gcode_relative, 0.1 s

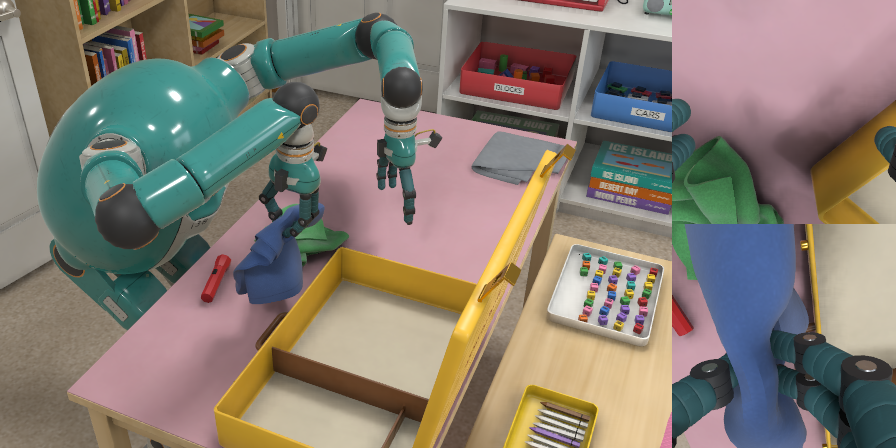R 454 -209 202, -7 0 -100, 99 -11 -7, 6, tips 0 -27 144, 12 -4 144, -12 -4 144. L 553 36 139, 0 0 -100, 64 -76 0, 109, tips 0 64 145, 12 -62 147, -12 -62 147. Base. Camera 986 -1166 978, -35 74 -58, 91 42 -1

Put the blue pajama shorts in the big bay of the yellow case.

T1 G91 G1 X7.6 Y-1.2 Z-6.2 A0.1 B0.8 C1.0 S0.0
T2 G91 G1 X0.0 Y0.0 Z0.0 A0.0 B0.0 C0.0 S109.9
